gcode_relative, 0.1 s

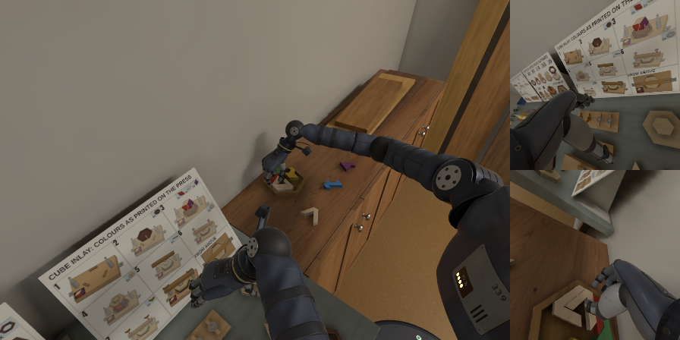R 535 -526 873, 0 0 -100, 83 56 0, 16, tips 15 25 124, 15 69 126, 7 44 74, -10 40 66, -21 39 59. L 610 7 1055, 0 0 -100, -100 0 0, 96, tips 15 12 123, 21 -106 124, 4 -106 125, -13 -107 122, -28 -104 102. Camera 472 272 1651, 13 -74 -66, -99 -10 -8

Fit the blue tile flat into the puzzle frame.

T1 G91 G1 X0.3 Y0.4 Z2.0 A0.0 B0.0 C0.0 S16.1
